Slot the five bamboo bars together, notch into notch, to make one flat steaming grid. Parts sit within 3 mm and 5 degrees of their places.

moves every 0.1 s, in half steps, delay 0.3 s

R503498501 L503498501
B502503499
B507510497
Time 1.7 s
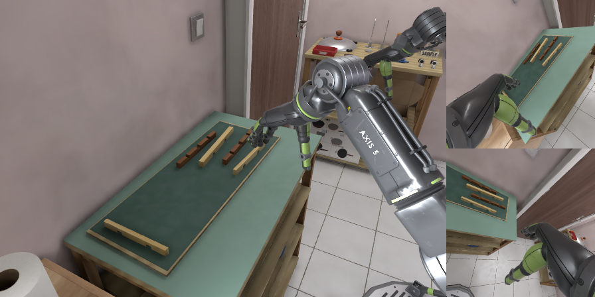C534 R608601478500600500438500578096t515488623i521606624m504606625r487607622l472604602e684571502 L531598392500600500562500422096t515512623i521394624m504394625r487393622l472396602e578590319

B514521495
B521531492
B528540489
B532546488
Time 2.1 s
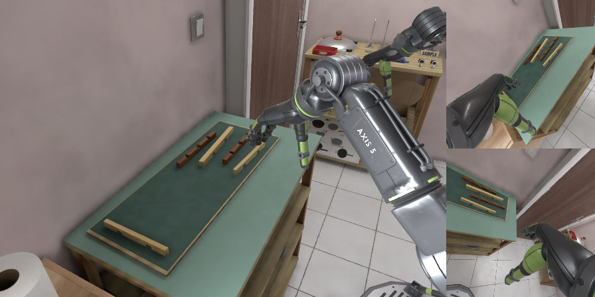C534 R607600478500600500438499579096t515488623i521606624m504606625r487607622l472604602e683571502 L529597393499600501562501421096t515512623i521394624m504394625r487393622l472396602e576590319

B535550487
B537553486
B537553485
B535551486
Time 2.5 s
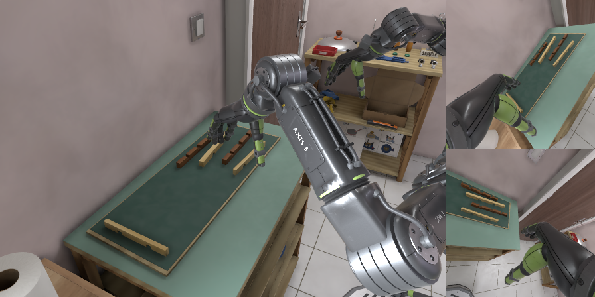C534 R586601479500600500441500581096t515488623i521606624m504606625r487607622l472604602e666571501 L506598396500600501559500419096t515512623i521394624m504394625r487393622l472396602e554590321

B533547488
B529542489
B523534491
B516524493
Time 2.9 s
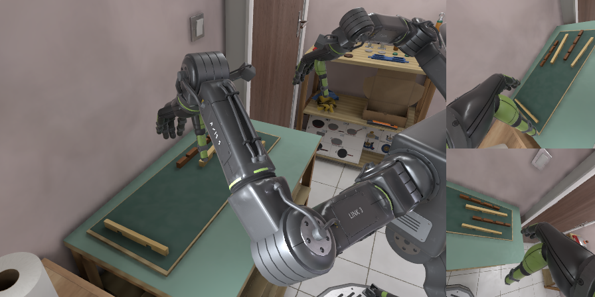C534 R562601482500600500444500583096t515488623i521606624m504606625r487607622l472604602e643571500 L478598403500600500556500417096t515512623i521394624m504394625r487393622l472396602e524590325

B510514496
hold
hold
hold
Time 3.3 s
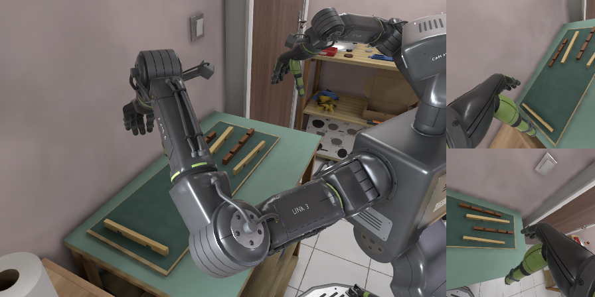C534 R548601484501600500447500585096t515488623i521606624m504606625r487607622l472604602e628571500 L462598407500600500554500416096t515512623i521394624m504394625r487393622l472396602e503590329

hold
hold
hold
hold
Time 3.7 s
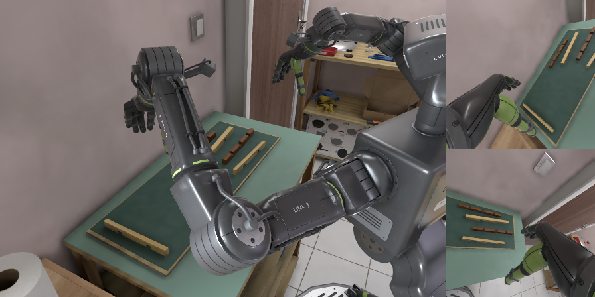C534 R549600484500600500447500585096t515488623i521606624m504606625r487607622l472604602e627571500 L463597407500600500554501416096t515512623i521394624m504394625r487393622l472396602e502590329

hold
hold
hold
L503506503t500491501i500509501m500509500r500510500l500507504
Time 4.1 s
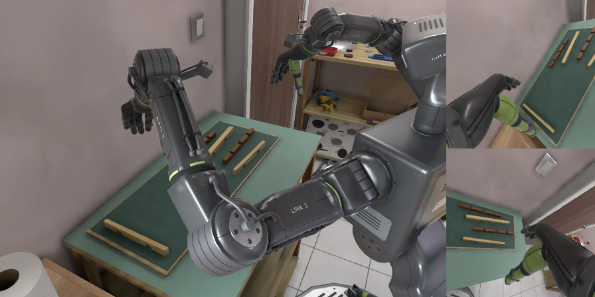C534 R548601484500600500447500585096t515488623i521606624m504606625r487607622l472604602e626571500 L462598407500600501554500416096t515512623i521394624m504394625r487393622l472396602e501590329

L505520506500498500500t500489501i500512501m500512500r500512500l500509505
L511548515500494500500t500486501i500513500m500512500r500512500l501509504
L519574527500490500500t500488500i500511500m500512500r500512500l501510504
L526590543500490500500t500488500i500512500m500512500r500512500l500508502
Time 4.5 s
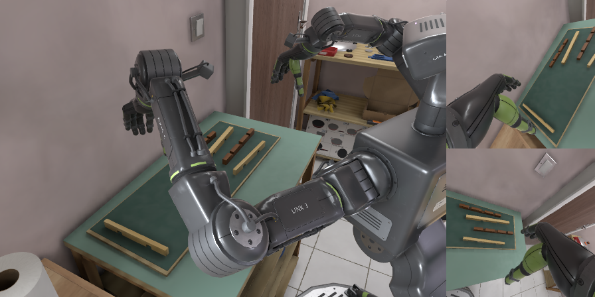C534 R548601484500600500447500585096t515488623i521606624m504606625r487607622l472604602e626571500 L463599407500600500554500416091t515506624i521401626m504399625r488400622l472400605e501591329

L531596556500488500500t500488500i500512500m500512500r500512500l500515501
L535592570500488500500t500489500i500512500m500512500r500512500l500512500
L535584581500488500500t500490500i500505500m500511500r500510500l500510500
L533572586501488502500t500497500i500505500m500505500r500505500
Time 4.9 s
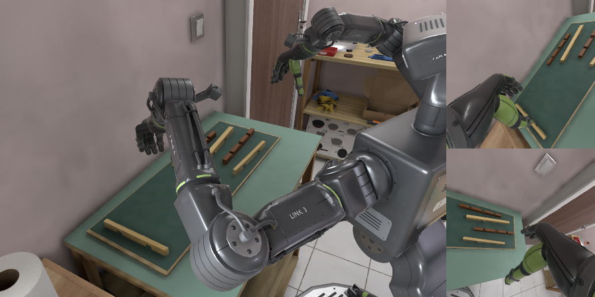C534 R548600484500600500447500585096t515488623i521606624m504606625r487607622l472604602e626571500 L466616414500600500559500420060t515491624i521417625m504415625r488415622l472413609e502595327

L531564587501488502500t500498500m500503500r500503500e436628605
L531556591500488500500i500501500e451626622
L536550602500488500500t500494499i500503499m500503499
L539548608499486503500t500499500i500501500m500501500
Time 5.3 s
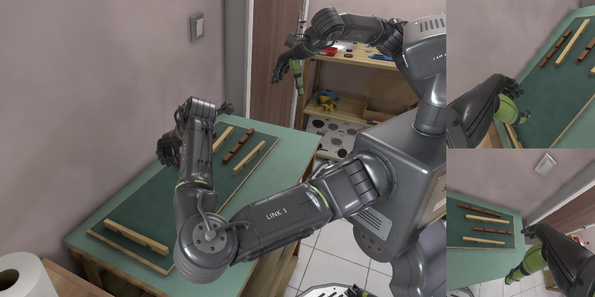C534 R548600484500600500447500585096t515488623i521606624m504606625r487607622l472604602e626571500 L472632429500600500566500425040t515481625i521425625m504427625r488426622l472425609e492607338

L538544610499486503500t500496499i500503500m500501500
L539540612501488502500t500501500i500500501m500499500
L537536613501488502500i500499500
L537532613501488502500
